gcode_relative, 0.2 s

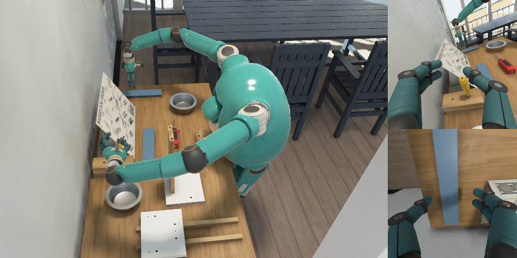R 538 -518 112, -3 0 -100, 0 100 0, 78, tips 0 -48 145, 12 47 147, -12 47 147. L 585 157 299, 7 -98 -16, -92 0 -39, 40, tips 0 29 145, 12 -27 146, -12 -28 146. Base. Camera 414 1165 1283, -11 -72 -68, -99 12 4

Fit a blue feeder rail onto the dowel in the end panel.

T1 G91 G1 X4.8 Y-4.2 Z-0.7 A0.2 B-0.6 C0.2 S78.3
T2 G91 G1 X0.0 Y0.0 Z0.0 A0.0 B0.0 C0.0 S39.7
